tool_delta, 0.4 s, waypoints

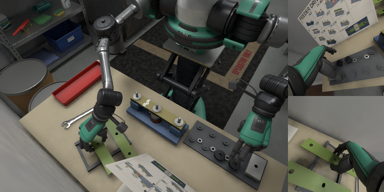R -197 657 267, 1 100 0, -81 1 -58, 35, tips 15 21 124, 24 71 126, 6 71 125, -10 43 56, -22 42 51. L 295 590 234, 0 100 0, 45 0 89, 96, tips 16 10 124, 24 -103 125, 7 -104 126, -10 -40 66, -21 -39 60. Base. Camera 1542, -2 80 60, 100 3 0

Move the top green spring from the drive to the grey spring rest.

R498498505500500501485t501517496i499490497m500492497r500500500l501499501 L500500500t500500501i500500500m500500500r500500500l500500500 B500500500
